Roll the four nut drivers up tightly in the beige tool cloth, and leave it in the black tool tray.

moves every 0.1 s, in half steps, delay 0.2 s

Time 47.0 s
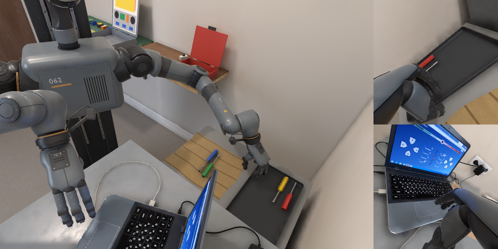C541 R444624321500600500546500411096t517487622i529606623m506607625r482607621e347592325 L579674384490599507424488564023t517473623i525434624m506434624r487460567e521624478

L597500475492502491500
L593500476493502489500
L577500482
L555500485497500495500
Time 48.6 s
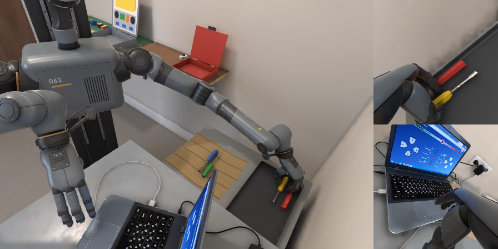C541 R444624321500600500546500411096t517487622i529606623m506607625r482607621e347592325 L611683375499600501425499566030t517476623i526430624m506430624r487460567e526627449

Li500499501
hold
Lt500498501i500500501m500502501
Lt500496500i500504500m500504500
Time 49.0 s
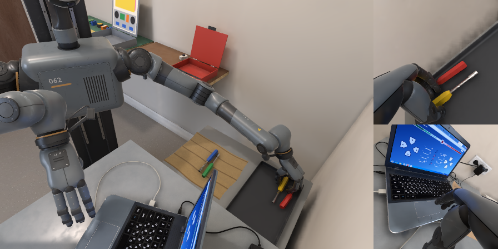C541 R444624322500600500546500411096t517487622i529606623m506607625r482607621e347592325 L611683375500600500425500566029t517476623i526431624m506430624r487460567e525628449

Lt500496500i500505500m500505500
Lt500495500i500505500m500506500
Lt500496500i499505500m500505500
Lt500496500i499506500m500505500
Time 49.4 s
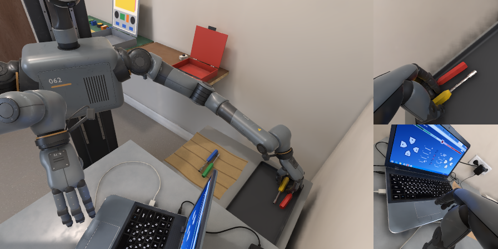C541 R444624321500600500546500411096t517487622i529606623m506607625r482607621e347592325 L612683375500600500425500566022t517473623i525433625m506435625r487460567e525628449

L497510503t500496500i499507499m500505500
Lt500501500i499509499m500501500
Li499509499
Li499508499
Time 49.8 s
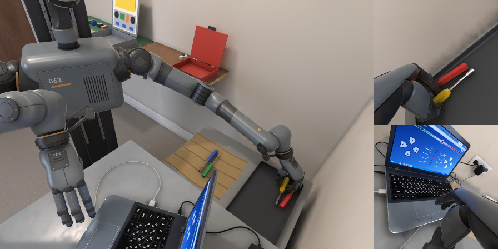C541 R444624321500600500546500411096t517487622i529606623m506607625r482607621e347592325 L612683375500600500425500566018t517471624i525435626m506439625r487460567e525628449

Lt501494499i500504498m500503499
Lt501489498i499507497m500506498r500500498
Lt501485496i499509497m500508497r500500497
Lt501486496i499509497
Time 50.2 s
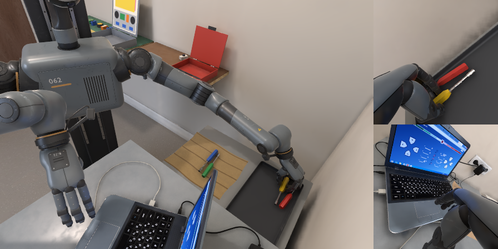C541 R444624321500600500546500411096t517487622i529606623m506607625r482607621e347592325 L612683374500600500425500566016t517471624i525437625m506439625r487460566e525628449

L497506503r500500497
L497486503r500500497
L496464505
L483450509501498502500r500500497
